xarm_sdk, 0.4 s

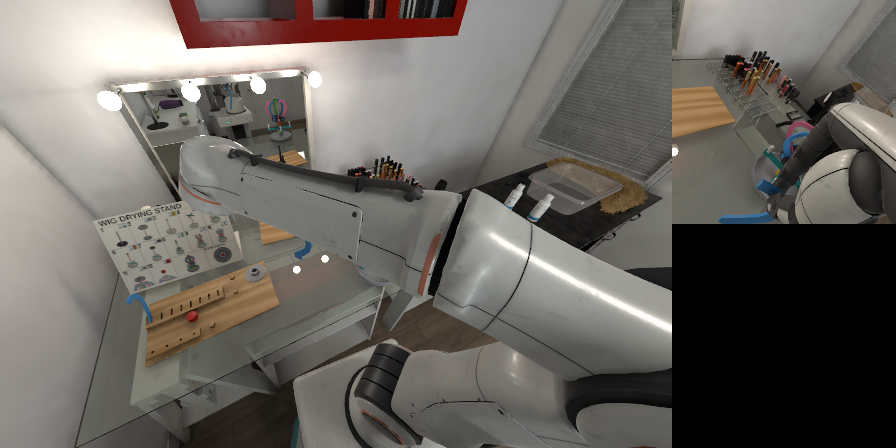R 422 75 401, 11 -2 -99, 51 -86 7, 0, tips 22 57 176, 24 77 177, 9 64 89, -15 61 79, -31 60 72. Base. Camera 18 129 802, 68 -25 -69, -34 -94 0
arm.set_servo_cartesian([422.0, 75.1, 401.1, 175.8, -4.8, 30.9])
arm.set_gripper_position(0)
arm.move_thumb(21.7, 57.4, 175.7)
arm.move_index(24.0, 76.7, 177.4)
arm.move_middle(9.4, 64.0, 89.3)
arm.move_ring(-14.6, 61.1, 79.2)
arm.move_little(-31.3, 59.6, 72.4)
base.move(0.0, 0.0, 0.0)

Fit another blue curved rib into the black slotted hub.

arm.set_servo_cartesian([413.0, -47.7, 374.7, 174.9, -4.6, -2.2])
arm.move_thumb(26.7, 85.4, 163.7)
arm.move_index(28.3, 49.6, 164.4)
arm.move_middle(9.3, 64.0, 89.2)
arm.move_ring(-15.0, 61.6, 78.7)
arm.move_little(-30.6, 59.5, 72.5)
base.move(0.0, -0.1, 0.0)
